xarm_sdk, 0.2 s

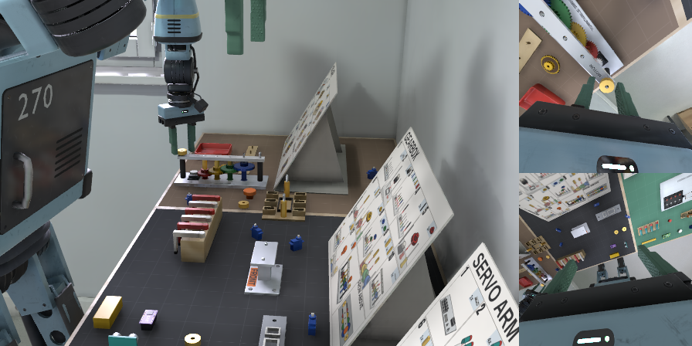R 430 -43 479, 0 0 -100, 0 -100 0, 110. L 86 581 94, 0 1 -100, -71 -70 -1, 37. Base. Camera 650 -871 600, -22 91 -35, 97 24 0
right.set_servo_cartesian([429.7, -42.7, 478.6, 180.0, 0.0, 0.0])
right.set_gripper_position(850)
left.set_servo_cartesian([85.9, 581.5, 94.3, -179.7, 0.7, -45.2])
left.set_gripper_position(289)
base.move(0.0, 0.0, 0.0)

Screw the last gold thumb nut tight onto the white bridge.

right.set_servo_cartesian([429.9, -42.5, 478.3, 180.0, 0.0, 0.0])
left.set_servo_cartesian([86.7, 580.8, 105.3, -179.7, 0.7, -40.7])
left.set_gripper_position(320)
